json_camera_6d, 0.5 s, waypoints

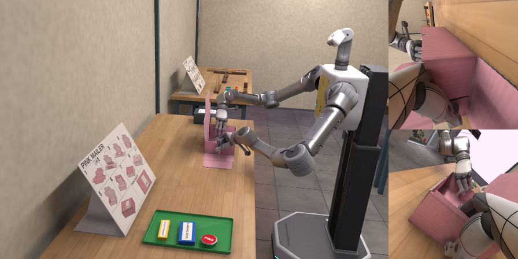R 158 28 2056, -15 98 13, -10 12 -99, 24, tips 16 32 133, 25 72 135, 6 73 134, -12 71 132. L 107 101 1843, -83 47 31, -14 35 -93, 0, tips 18 -44 122, 20 -57 123, 7 -49 67, -11 -47 60. Base. Camera 784, 3 -93 -36
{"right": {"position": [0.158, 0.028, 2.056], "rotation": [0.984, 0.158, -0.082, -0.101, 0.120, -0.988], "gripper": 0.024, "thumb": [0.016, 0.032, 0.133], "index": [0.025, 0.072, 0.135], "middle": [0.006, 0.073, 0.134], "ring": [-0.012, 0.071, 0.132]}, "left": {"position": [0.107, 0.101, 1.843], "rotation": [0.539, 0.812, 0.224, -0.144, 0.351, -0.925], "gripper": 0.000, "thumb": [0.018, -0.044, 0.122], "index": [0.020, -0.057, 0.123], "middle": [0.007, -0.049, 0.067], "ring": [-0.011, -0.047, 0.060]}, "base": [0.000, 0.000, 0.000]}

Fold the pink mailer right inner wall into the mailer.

{"right": {"position": [0.158, 0.030, 2.060], "rotation": [0.985, 0.150, -0.081, -0.108, 0.181, -0.978], "gripper": 0.002, "thumb": [0.015, 0.049, 0.128], "index": [0.023, 0.057, 0.131], "middle": [0.006, 0.065, 0.132], "ring": [-0.012, 0.065, 0.130]}, "left": {"position": [0.107, 0.108, 1.844], "rotation": [0.517, 0.825, 0.230, -0.144, 0.349, -0.926], "gripper": 0.000, "thumb": [0.019, -0.043, 0.122], "index": [0.020, -0.058, 0.123], "middle": [0.007, -0.048, 0.067], "ring": [-0.011, -0.046, 0.061]}, "base": [0.000, 0.000, 0.000]}
